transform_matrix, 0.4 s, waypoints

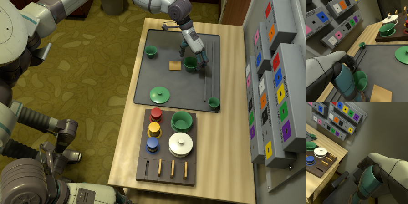R 576 -395 321, 0 0 -100, 100 0 0, 119, tips 21 -14 152, 30 130 154, 6 130 155. L 802 370 74, 0 0 -100, -79 61 0, 95, tips 21 0 153, 33 -115 154, 9 -115 154. Base. Camera 727 -524 1060, -7 54 -84, 99 12 -1
right matrix: 0.000 1.000 0.000 0.576 1.000 0.000 0.000 -0.395 0.000 0.000 -1.000 0.321; gripper: 0.119; thumb: 0.021 -0.014 0.152; index: 0.030 0.130 0.154; middle: 0.006 0.130 0.155
left matrix: -0.613 -0.790 -0.001 0.802 -0.790 0.613 -0.001 0.370 0.002 0.000 -1.000 0.074; gripper: 0.095; thumb: 0.021 0.000 0.153; index: 0.033 -0.115 0.154; middle: 0.009 -0.115 0.154
base: 0.000 0.000 0.000

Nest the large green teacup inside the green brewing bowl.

right matrix: 0.000 1.000 0.000 0.576 1.000 0.000 0.001 -0.395 0.001 0.000 -1.000 0.321
left matrix: -0.613 -0.790 -0.001 0.802 -0.790 0.613 -0.002 0.370 0.002 -0.001 -1.000 0.063; gripper: 0.078; thumb: 0.021 -0.008 0.153; index: 0.033 -0.105 0.154; middle: 0.009 -0.107 0.154
